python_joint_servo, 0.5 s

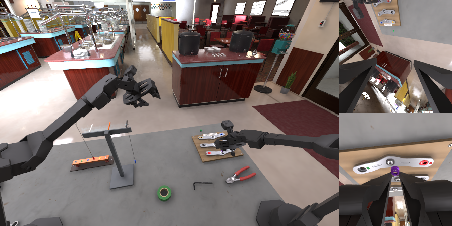R joints 24 -1 128 -14 29 30, 416 -337 65, 43 6 -90, -9 100 2, 13. L joints 47 22 45 1 65 47, 461 31 364, 49 -56 -67, 16 81 -56, 66. Camera -73 -6 684, 80 -6 -59, -7 -100 0
right.servo_j([0.422, -0.015, 2.232, -0.251, 0.505, 0.530])
right.gripper.move(0.013)
left.servo_j([0.823, 0.381, 0.794, 0.024, 1.130, 0.825])
left.gripper.move(0.066)

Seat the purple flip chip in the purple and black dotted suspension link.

right.servo_j([0.440, 0.168, 1.985, -0.538, 0.821, 1.388])
right.gripper.move(0.003)
